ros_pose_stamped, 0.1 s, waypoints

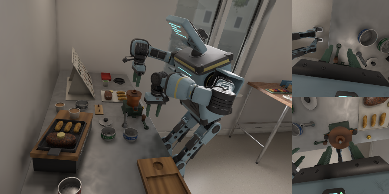R 482 -7 212, 1 -1 -100, 0 -100 1, 56. L 446 226 123, 1 0 -100, 100 -7 1, 46. Base. Camera 858 1019 637, -37 -83 -43, -93 33 16
right_pose: {position: {x: 0.4818, y: -0.0069, z: 0.2115}, orientation: {x: 1.000, y: -0.001, z: 0.003, w: 0.004}}
right_gripper: {position: 0.0562}
left_pose: {position: {x: 0.4464, y: 0.2263, z: 0.1230}, orientation: {x: 0.733, y: 0.681, z: 0.004, w: 0.001}}
left_gripper: {position: 0.0455}
base: {forward: 0.0000, left: 0.0000, turn_left: 0.000}

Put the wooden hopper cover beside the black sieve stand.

right_pose: {position: {x: 0.4816, y: -0.0072, z: 0.2004}, orientation: {x: 1.000, y: 0.001, z: 0.001, w: 0.001}}
left_pose: {position: {x: 0.4464, y: 0.2260, z: 0.1226}, orientation: {x: 0.729, y: 0.684, z: 0.003, w: 0.001}}
base: {forward: -0.0001, left: -0.0006, turn_left: 0.001}
